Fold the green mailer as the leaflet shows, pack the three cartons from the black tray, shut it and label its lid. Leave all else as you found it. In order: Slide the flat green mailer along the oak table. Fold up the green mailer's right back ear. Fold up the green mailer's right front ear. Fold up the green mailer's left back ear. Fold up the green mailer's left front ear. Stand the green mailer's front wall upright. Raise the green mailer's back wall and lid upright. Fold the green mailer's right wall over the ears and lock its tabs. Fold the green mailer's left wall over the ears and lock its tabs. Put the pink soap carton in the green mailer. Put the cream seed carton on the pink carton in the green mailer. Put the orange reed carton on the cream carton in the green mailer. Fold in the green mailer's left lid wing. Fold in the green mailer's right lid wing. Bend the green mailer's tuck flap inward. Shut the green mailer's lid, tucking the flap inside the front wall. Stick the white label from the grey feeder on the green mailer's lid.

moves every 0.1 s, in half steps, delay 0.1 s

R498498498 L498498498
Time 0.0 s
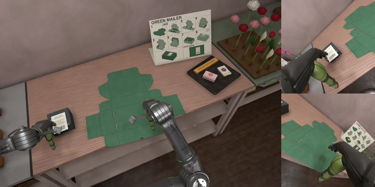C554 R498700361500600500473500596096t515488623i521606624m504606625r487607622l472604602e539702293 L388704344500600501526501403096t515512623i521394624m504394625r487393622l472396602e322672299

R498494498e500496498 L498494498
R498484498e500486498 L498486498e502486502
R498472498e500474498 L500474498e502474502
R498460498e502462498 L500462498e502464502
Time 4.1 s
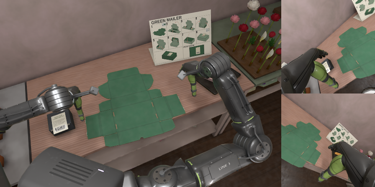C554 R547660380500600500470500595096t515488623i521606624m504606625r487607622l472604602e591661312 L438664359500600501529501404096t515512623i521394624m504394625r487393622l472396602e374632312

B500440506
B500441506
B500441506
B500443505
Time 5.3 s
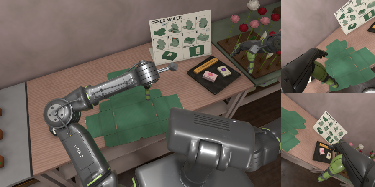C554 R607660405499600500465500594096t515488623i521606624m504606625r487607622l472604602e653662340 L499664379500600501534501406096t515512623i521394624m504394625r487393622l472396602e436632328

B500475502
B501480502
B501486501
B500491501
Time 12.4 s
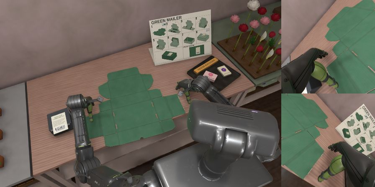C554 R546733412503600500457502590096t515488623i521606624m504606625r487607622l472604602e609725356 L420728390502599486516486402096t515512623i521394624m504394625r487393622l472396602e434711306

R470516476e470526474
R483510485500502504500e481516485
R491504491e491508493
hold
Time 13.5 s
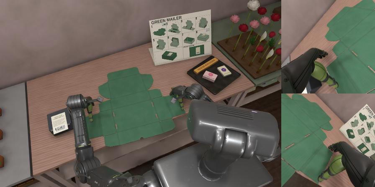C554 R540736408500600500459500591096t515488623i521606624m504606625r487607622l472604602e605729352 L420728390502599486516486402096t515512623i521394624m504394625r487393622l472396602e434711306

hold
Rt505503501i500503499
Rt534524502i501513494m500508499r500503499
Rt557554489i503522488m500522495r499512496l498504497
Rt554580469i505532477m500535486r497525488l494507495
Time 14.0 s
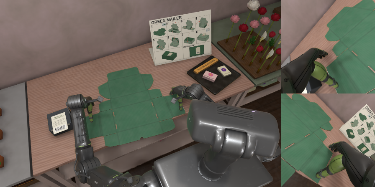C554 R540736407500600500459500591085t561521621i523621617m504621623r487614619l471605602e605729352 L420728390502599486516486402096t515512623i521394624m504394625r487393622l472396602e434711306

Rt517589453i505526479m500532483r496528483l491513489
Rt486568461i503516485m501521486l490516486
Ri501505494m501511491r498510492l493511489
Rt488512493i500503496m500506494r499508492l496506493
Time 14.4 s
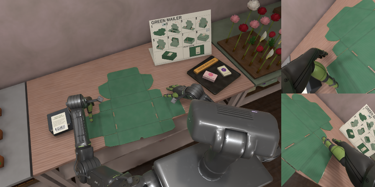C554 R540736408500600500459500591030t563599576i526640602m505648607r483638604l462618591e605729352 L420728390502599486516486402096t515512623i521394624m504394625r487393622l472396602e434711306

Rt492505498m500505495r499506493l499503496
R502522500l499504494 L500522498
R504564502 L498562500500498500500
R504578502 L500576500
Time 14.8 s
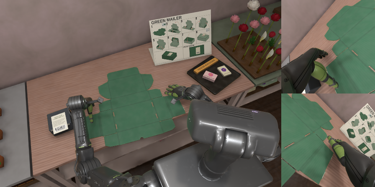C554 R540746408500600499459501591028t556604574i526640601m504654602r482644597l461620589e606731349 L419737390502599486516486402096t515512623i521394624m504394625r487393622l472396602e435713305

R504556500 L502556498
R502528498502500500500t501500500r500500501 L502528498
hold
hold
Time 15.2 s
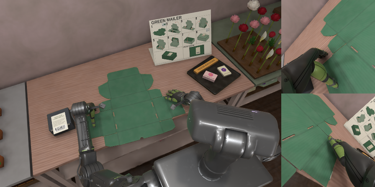C554 R540751408500600500459500591028t557603574i526640601m504654602r483644598l461620589e608732345 L419743390502599487517486402096t515512623i521394624m504394625r487393622l472396602e437716303

hold
Rt498501500
Rr500500499
R502500500 L502500498
R502500498t500500501
R502502498t501499500r500501500 Lm500499500
R502502498i501503496
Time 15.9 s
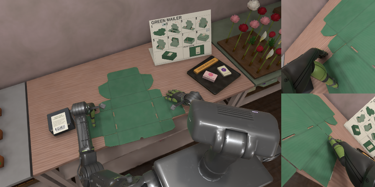C554 R540752408500600501459500591028t557604574i526640601m504654601r482645597l461620588e608732345 L419743390502599487517487402096t515512623i521394624m504394625r487393622l472396602e437716303

R502502496t499501500 L500502498
R502502496
R502502498t499500500i501503496
Ri500503495m500498502
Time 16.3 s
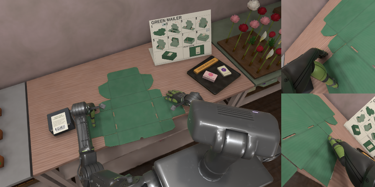C554 R540752408500600501459499591029t555604574i526641600m504654601r482645598l461621588e608733344 L419743390502599487516487402096t515512623i521394624m504394625r487393622l472396602e437716303

R502502498i500503495
Ri500503495
Rt500501500i501503494m500498503
Ri501503494m500497504
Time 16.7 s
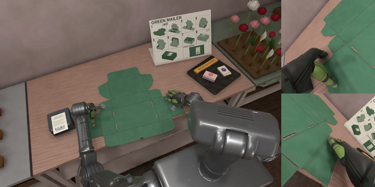C554 R540752408500600501459499591030t556603574i526642599m505655600r482645598l461621588e609733344 L419743390502599487516487402096t515512623i521394624m504394625r487393622l472396602e437716303

Ri501504493
Ri500502497 Lm500499501
hold
R503502492m500496504 L505502492
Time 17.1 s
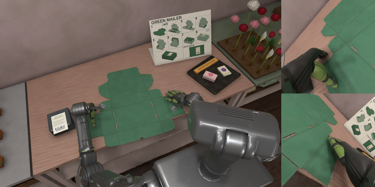C554 R540752408500600501459499591030t556604574i527643598m505655600r482645598l461621588e609733344 L419743390502599487516487402096t515512623i521394624m504394626r487393622l472396602e437716303

R507502479496498500500i500502498m499496505 L510506475496500498500
R516502473i500500499m500495505 L523508464496498498500
R530502478496496498500i500501498m500495506 L541508461496496498500
R545502489496494498500 L555508462496496498500m501506501
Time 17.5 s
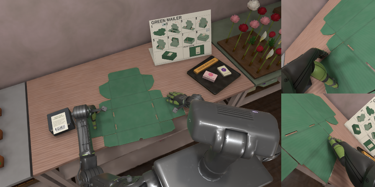C554 R544752403500600500457499590029t556604574i527642599m505655600r482645598l461621588e613733341 L425743383502599488519488403096t515512623i521394624m503388624r487393622l472396602e437719297

R556504496498494498500m499494506 L563506463494494498500m501508501
R560504500498492498500m499494507 L568506465494494498500m502509501
R562504499496492498500i500502497 L570506467496494498500m502509502
R560502498496494498500i501502496m499494507 L568506467496494498500
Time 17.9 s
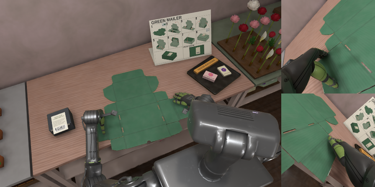C554 R557752403500600501451499587029t556604574i526642599m505655601r482645598l461621588e624729338 L438743377503599488524488404096t515512623i521395624m504392625r487393622l472396602e441725291

R556502496496494498500m498494507 L566506467496494496500m501507502
R546504493i501502496m498494506 L552506468496496496500
R529504486496498498500i500503495 L534506471494498498500
R515502485i500502495 L518506479m502506501
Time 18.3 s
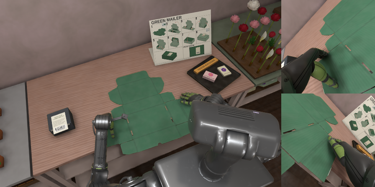C554 R564752402499600501449499586029t556604574i527642598m504654601r482645598l461621588e633726334 L447743371503599488527487405096t515512623i521395624m504393625r487393622l472396602e444728287

R507502489i500503494m499493507 L509506487
Ri500501497
Ri500500501 Li501499499
Rm500493507
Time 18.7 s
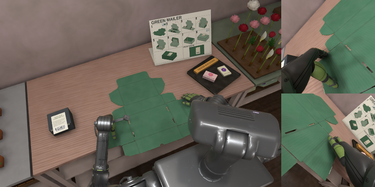C554 R565752401500600501449499586030t556604574i527645595m504654601r482645598l460621588e634725333 L448743370503599487527487405096t515512623i521395624m505394625r487393622l472396602e444728287

R502496506496496498500m500493508 L514500497498502498500m500506502
R503484518494486500500l500499500 L532486500500504498500i500499500
R506482528492476503500m500493507 L550482500502504500500i499500501
R508488533492468505500m501497503 L564488497506504502500m500499500
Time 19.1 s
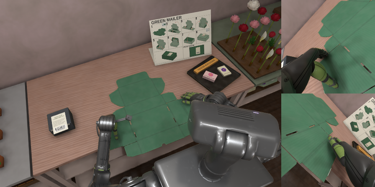C554 R565750404499600498440501580027t556604574i527644596m503648607r482645598l461619590e636722337 L454741370503599488525488404096t515512623i522393624m505399627r487393622l472396602e446729288

R508494533492466507500m501498502l499504495 L570496491506506502500m499495499
R508498531492466507500 L571498489508506501500
R510498529494466504500m501499501l499504495 L571500489508504501500m499496499
R510498529494464504500m500502498 L573500489508504499500m500498499
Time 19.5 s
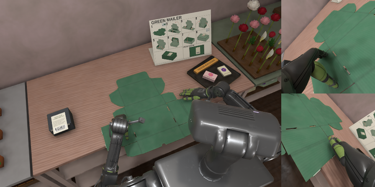C554 R567749411496600493421501561027t556604574i527644596m504648608r482645598l461621588e637717345 L470741368502600494522494403096t515512623i521396625m504395626r487393622l472396602e452733287

R508498529494464506500m500503497 L570500491508506501500
R508498529494466506500m500502498 L572500491508506501500
R508498529494466504500m500504496 L571500489508506501500
R506498530494464504500 L569500489508506501500
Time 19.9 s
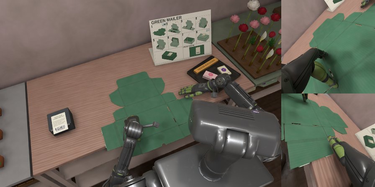C554 R570750419494599486406499534029t556604574i527644596m505652604r482645598l461620588e633714354 L487742367500600501517501401096t515512623i521396625m504394625r487393622l472396602e459736287

R502498528492464505500m500503497 L557504490506504500500
R498500528492466505500 L536510493504502500500
R494502527492468503500 L516516495
R490504523490470501500 L506520496504502500500
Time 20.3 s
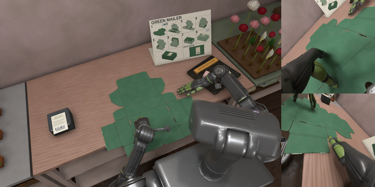C554 R569750424495598479401497512030t556604574i527644596m504654602r482645598l461620588e623710365 L494744366500600503516503401096t515512623i521396625m504394625r487393622l472396602e464738285

R489502517492478501500 L502516494512500503500
R494498506498490500500 L499510492525500508500
R494500498500496500500 L499510490527500510500
R485502493500498502500 L501508492523500508500
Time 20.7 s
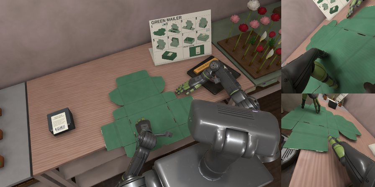C554 R567751426496597475400496501030t556604574i527644596m504654602r482645598l461620588e616707371 L495746365494598520515521403096t515513623i521396625m504393625r487393622l472396602e463739276

R469504492500498506500 L500506494514500505500
R457508491501496510500 Lt500499500
R461508493501496510500 L496502500494500498500
R475506494505498510500r500499500 L496498504479500493500m500502501
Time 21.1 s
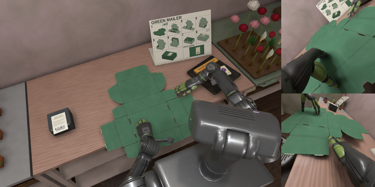C554 R560752425491597475400490498029t556604574i527644597m504654602r483645597l461620588e612709371 L495747365493597523515524404096t515512623i521396625m504393625r487393622l472396602e462739273

R490502497507500508500 L494498506469500490500
R496498496507500508500r500501499 L494500506465500489500
R498496496507502508500r500501500 L496502506463500491500
R498494496506502506500 L496506506461500493500e503488570
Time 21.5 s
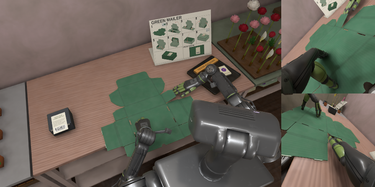C554 R558753425485597481401484498029t556604574i526643597m504654602r482646597l461620588e614712368 L495744367501600498516498401096t515512623i521396625m504395624r487393622l472396602e465738287

R498492496 L496514502467500494500
R498496498502500502500i501500499r500501498 L496518498478500496500e496492524
L498522494
Lm500498502
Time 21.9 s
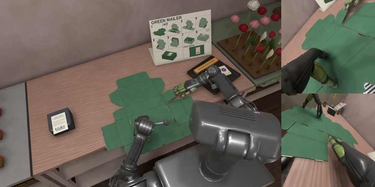C554 R558752424484597483401483498029t556604574i526642597m504654602r483645598l461620588e615712367 L494744367502600491516490402096t515512623i521396625m504396624r487393622l472396602e464736294

Ri501500500r500501498 Lm500498503
Rr500501498 Lt500501500m500497503
hold
R494500502
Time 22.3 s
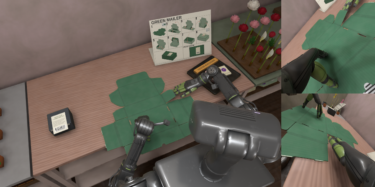C554 R558752424484597483401483498029t556604574i527642598m504654602r483643601l461620588e615712367 L495743367502600491516491402096t515513623i521396625m504396625r487393622l472396602e464736293

Ri501501499 Lm501496502
hold
R496498500 Lm501495502
Ri500502499
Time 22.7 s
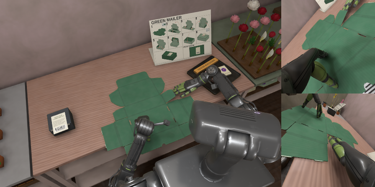C554 R558752424483597483401483498029t556604574i527643597m504654602r483642601l461620588e614712367 L495743367502600492516491402096t515513623i521396625m504395626r487393622l472396602e464736293

hold
R496498500i500502498
R483482493504500500500i500500499 Lm501494500
R467462482508502499500i500500499
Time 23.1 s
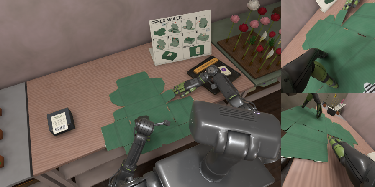C554 R556750423483597485401483498029t556604574i526643597m504654602r483642601l461621588e615713367 L495743367501600492516492402096t515513623i521396625m504395626r487393622l472396602e464736293

R454460477508504499500i500501498 Lm501493500
R446472474510506499500
R440486474510508497500m501500500
R438498474510508495500i500500501 Lm501493500
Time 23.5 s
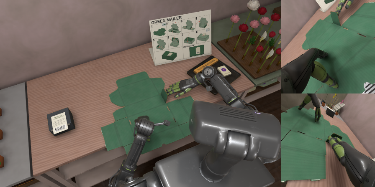C554 R546744418484598492401485502029t556604574i527644595m504652604r483642601l461621588e616716364 L495743367502600492516491402096t515513623i521396625m504394626r487393622l472396602e464736293

R444510478510506495500m501500499
R455518481508506495500
R465522485506506494500i500499501m501501498
R473526488504504494500i500500499m501502497
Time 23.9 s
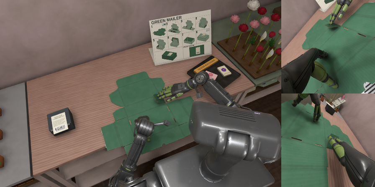C554 R536748414489599499401489507029t556604574i526644597m504653602r483642601l460621588e613719362 L495743367502600491516491402096t515513623i521396625m504394625r487393622l472396602e464736293

R479528491504502494500i500500499m501501499 Lm500493500
R481526493504502494500i501500500
R488516497502502496500
R496504498i500500501m500500501r499502497
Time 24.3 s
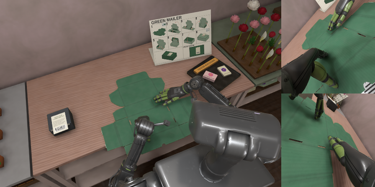C554 R533752413491600501401491509030t556604574i527644596m505655599r483642601l460621588e611721360 L495743367502600491516491402096t515513623i521396625m504394625r487393622l472396602e464736293

R508474503m500500501
R521438510m500498502r500503496
R541426511500500500500m500499500
R561436508498500504500m500499501r500503496
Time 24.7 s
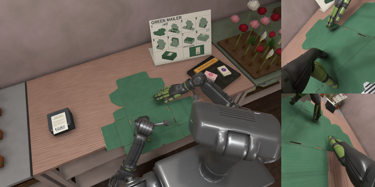C554 R538741414491600501401491509030t556604574i527644597m504654601r483642601l460621588e615717362 L495743367502600491516491402096t515513623i521396625m504394625r487393622l472396602e464736293

R576454502498500506500
R584468502500500506500m500499501
R556484500m500499501 Lm501492500
R520494503 Lm501492501
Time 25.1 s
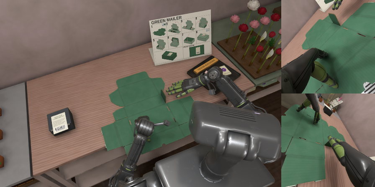C554 R554734413487599502401487509029t556604574i527644597m504653602r483642602l460621588e627714359 L495743367501600491516491402096t515513623i521396625m503394625r487393622l472396602e464736293

R498500502
hold
hold
hold
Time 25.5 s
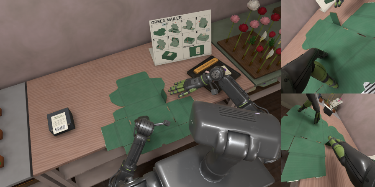C554 R554734413487599501401487509029t556604574i527644597m504653602r483642602l460621588e627714359 L495743367502600492516491402096t515513623i521396625m504394626r487393622l472396602e464736293

R496502504
hold
R496502504
hold
Lm501492499
hold
R511504491
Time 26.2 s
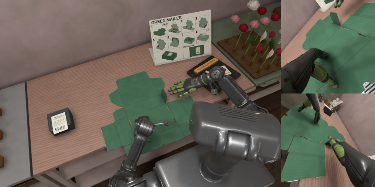C554 R554734414487599501401487509029t556604574i527644597m504653602r483642602l460621588e627714359 L495743367501600491516491402096t515513623i521396625m504394625r487393622l472396602e464736293

R542512467500498502500 Lm501492500
R564516447500496504500
R570518441498496502500
R564520437
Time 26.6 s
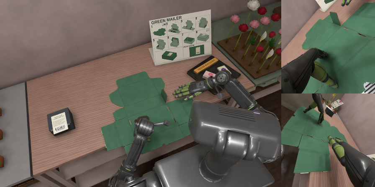C554 R566737403485599501401485507029t556604574i527644597m504653602r483642602l460621588e640713347 L495743367502600491516491402096t515513623i521396625m504394625r487393622l472396602e464736293

R557524432498498500500e558492422 Lm501492500
R551526430500498502500
R547530426
R547532424498500500500
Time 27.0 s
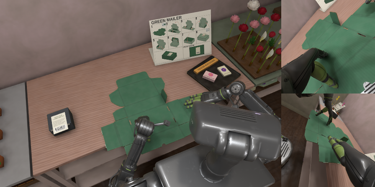C554 R577742390484599502402484506029t556604574i527644597m504653602r483642602l460621588e651711328 L495743366502600491516491402096t515513623i521396625m504393625r487393622l472396602e464736293

R545532427 Lm501492501
R539538431498500500500
R530554442498498502500
R519570456498498502500
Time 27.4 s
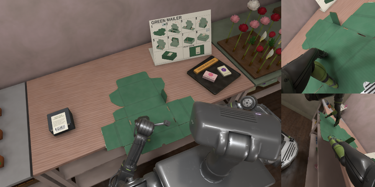C554 R587752372482598502402482506029t556604574i527644597m504653602r483642602l460621588e654710309 L495743366502600491516491402096t515513623i521396625m504393626r487393622l472396602e464736293

R506580469498500504500
R484572473498500504500
R452544471498500506500e470530472
R442520476500500506500
